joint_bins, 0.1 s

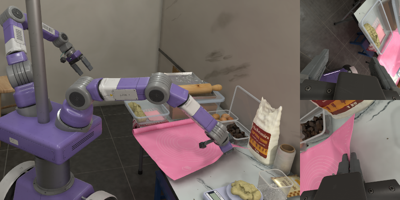R joints 76 51 11 63 46 32 -64, 362 -740 77, 67 -18 -72, -60 -70 -39, 7. L joints 45 32 41 106 -4 36 -16, 494 180 216, 27 -56 -78, -16 -83 54, 94. Torso joints 7. Camera -922 -944 892, 81 39 -43, 46 -88 6

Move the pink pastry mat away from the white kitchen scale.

132 124 138 139 134 111 114 1 128 128 128 128 128 128 128 255 128
